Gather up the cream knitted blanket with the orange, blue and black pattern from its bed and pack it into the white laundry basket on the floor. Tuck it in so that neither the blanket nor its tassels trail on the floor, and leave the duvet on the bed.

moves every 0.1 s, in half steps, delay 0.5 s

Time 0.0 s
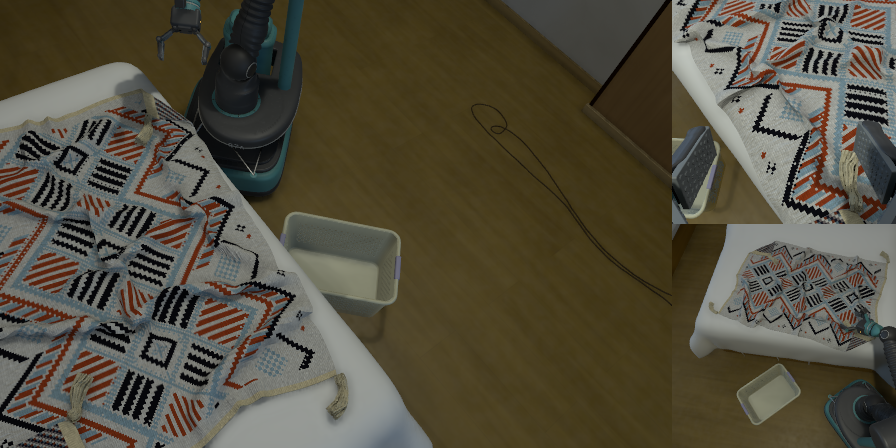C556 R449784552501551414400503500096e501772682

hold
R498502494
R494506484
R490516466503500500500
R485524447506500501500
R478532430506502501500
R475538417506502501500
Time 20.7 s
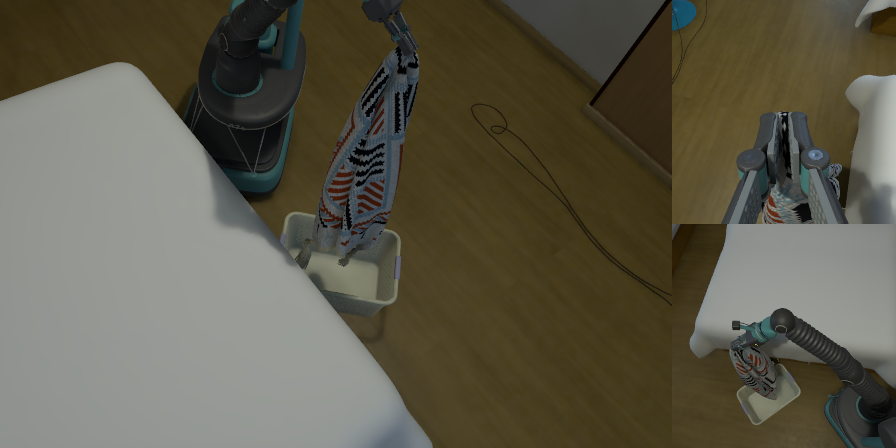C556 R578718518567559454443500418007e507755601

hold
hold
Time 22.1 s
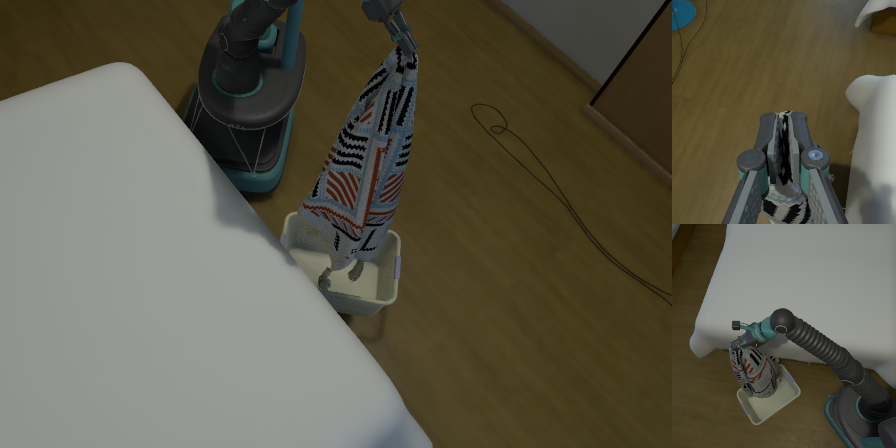C556 R578718518566559454443500418006e507755601

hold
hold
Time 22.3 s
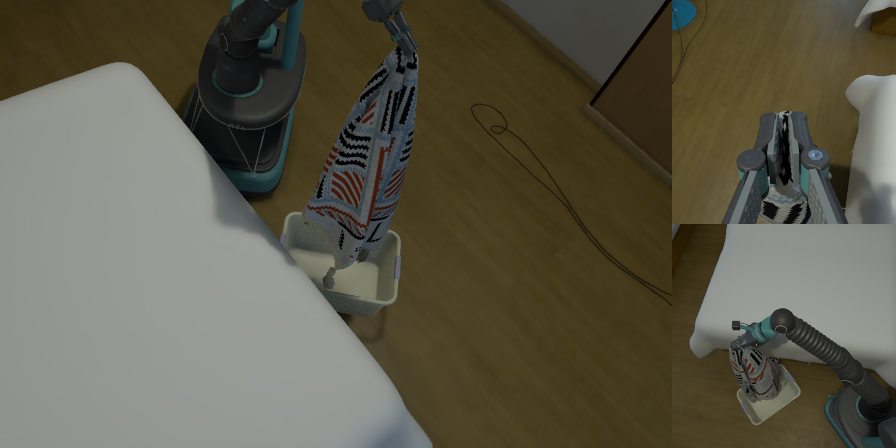C556 R578718518566559454443500418006e507755601

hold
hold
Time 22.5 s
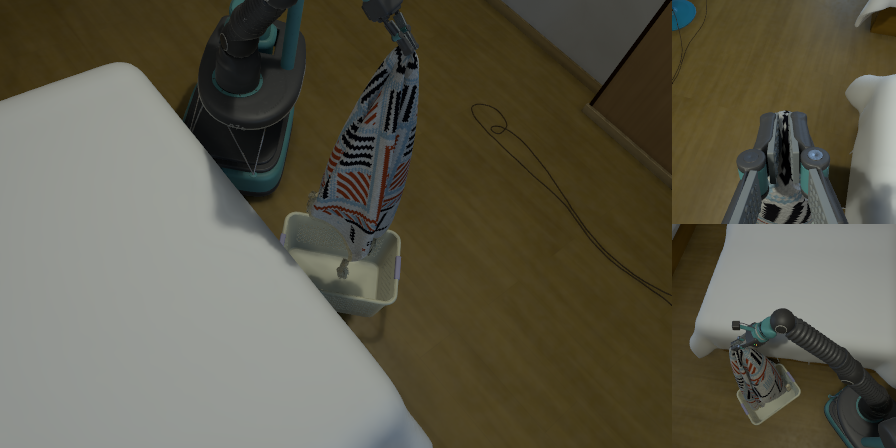C556 R578718518566559454443500418006e507755601

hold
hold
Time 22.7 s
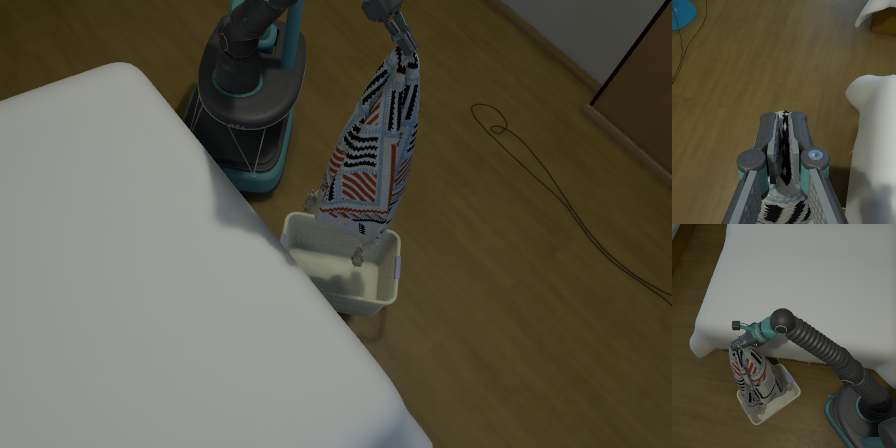C556 R578718518566559454443500418006e507755601

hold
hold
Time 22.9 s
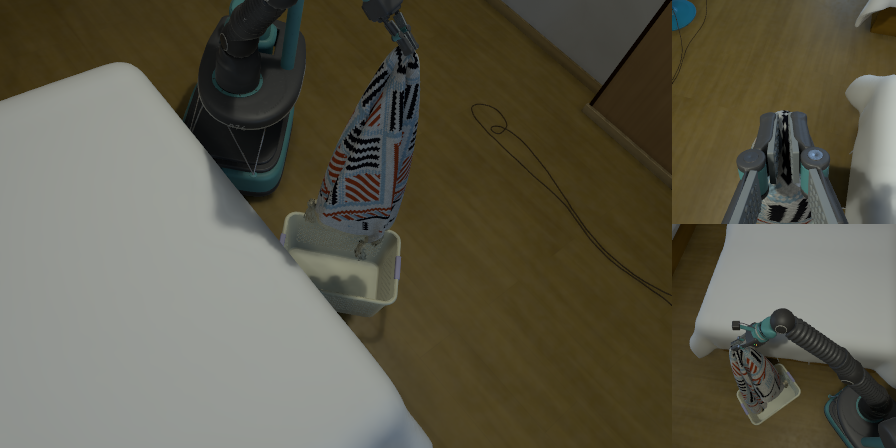C556 R578718518566559454443500418006e507755601

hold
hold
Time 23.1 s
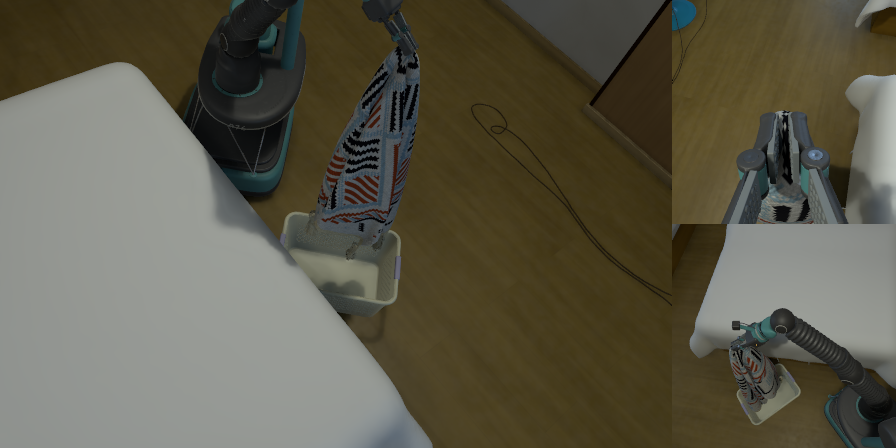C556 R578718518567559454443500418006e507755601

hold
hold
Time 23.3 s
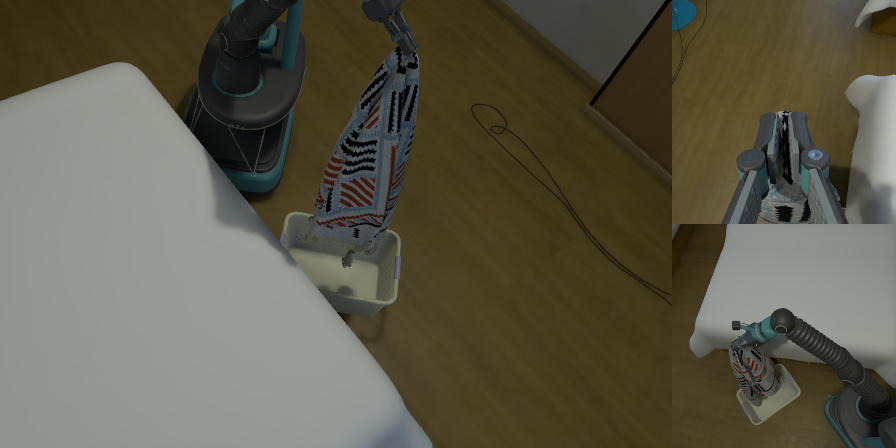C556 R578718518566559454443500418006e507755601

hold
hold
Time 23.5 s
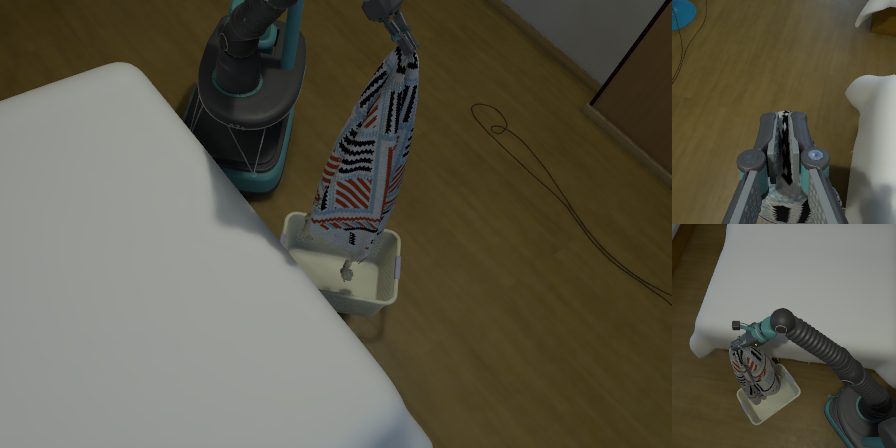C556 R578718518566559454443500418006e507755601

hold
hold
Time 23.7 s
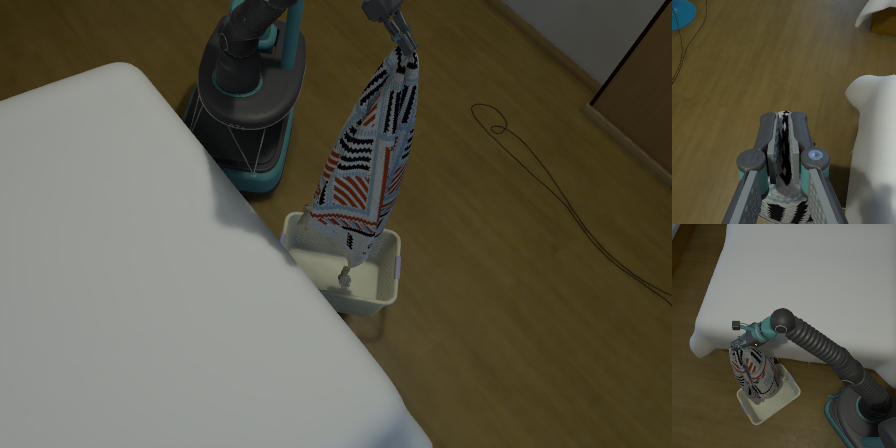C556 R578718518566559454443500418006e507755601

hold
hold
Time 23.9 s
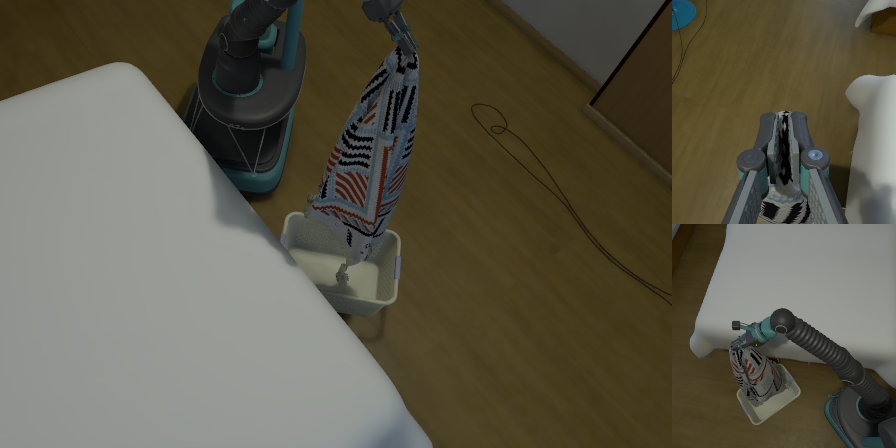C556 R578718518566559454443500418006e507755601

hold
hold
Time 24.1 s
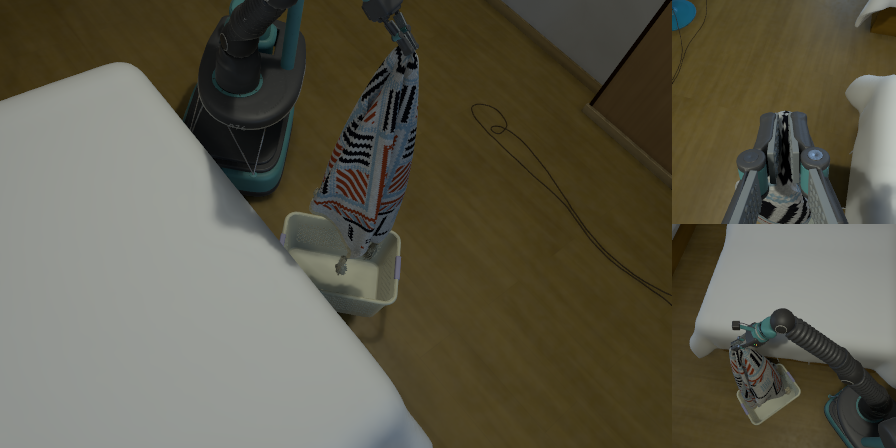C556 R578718518566559454443500418006e507755601

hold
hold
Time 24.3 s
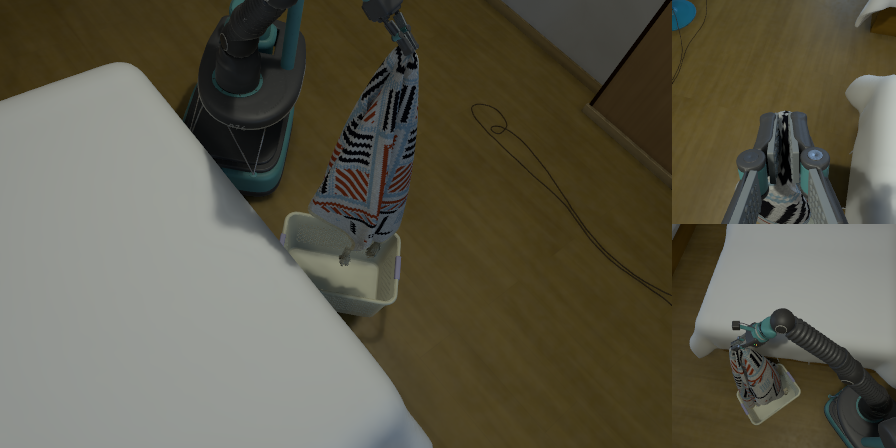C556 R578718518566559454443500418006e507755601

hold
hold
